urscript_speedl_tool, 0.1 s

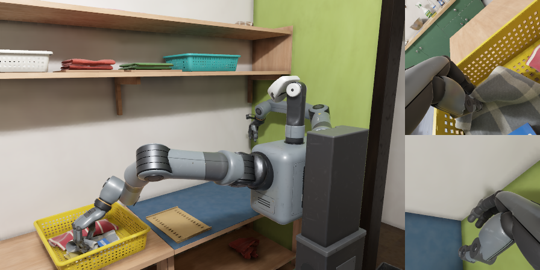R 311 388 1759, 0 100 0, -14 0 99, 45, tips 17 16 124, 26 78 124, 6 78 125, -15 78 121. L -433 584 942, -6 100 -6, 76 9 64, 0, tips 17 -35 125, 24 -51 125, 6 -50 126, -13 -48 121. Base. Camera 663, 0 20 98, 100 2 0

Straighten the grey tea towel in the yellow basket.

speedl(in_tool([0.000, 0.000, 0.000, 0.00, 0.00, 0.00]), a=5) # right
rq_move(135) # right
set_thumb([0.000, 0.000, 0.000]) # right
set_index([0.000, 0.000, 0.000]) # right
set_middle([0.000, 0.000, 0.000]) # right
set_ring([0.000, 0.000, 0.000]) # right
speedl(in_tool([-0.001, -0.006, -0.025, -0.15, 0.01, 0.00]), a=5) # left
rq_move(255) # left
set_thumb([0.000, 0.000, 0.000]) # left
set_index([0.000, 0.000, 0.000]) # left
set_middle([0.000, 0.000, 0.000]) # left
set_ring([0.000, 0.000, 0.000]) # left
set_base([0.000, 0.000, 0.00])
